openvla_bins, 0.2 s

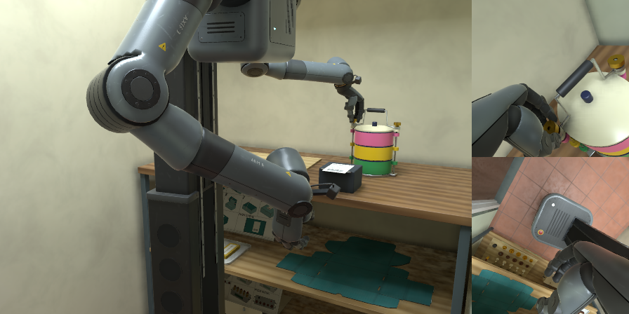R 161 162 935, 46 17 87, -37 93 1, 35, tips 17 21 124, 26 72 125, 6 73 124, -15 73 121. L 462 -149 1592, -1 98 20, -74 13 -65, 15, tips 17 -33 122, 25 -65 124, 6 -65 124, -13 -40 60. Base. Camera 1244, -1 -98 -21

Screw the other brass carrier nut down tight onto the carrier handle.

128 128 128 128 128 128 92 128 128 128 128 128 128 128 128 128 128 128 128 128 128 129 127 197 142 2 127 131 130 128 127 129 128 127 128 128 128 127 128 128 128
